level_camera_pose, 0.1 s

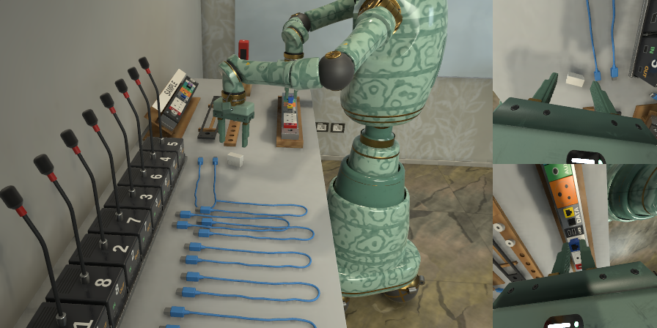R 168 552 1579, -1 100 -1, 100 0 -8, 19. L -30 578 1242, 0 100 -1, -91 0 42, 63. Base. Camera 1474, 1 47 88, 100 -1 0
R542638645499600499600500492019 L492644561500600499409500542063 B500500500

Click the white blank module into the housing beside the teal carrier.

R542638644500600499600500492000 L492645560500600499409500542063 B504474508
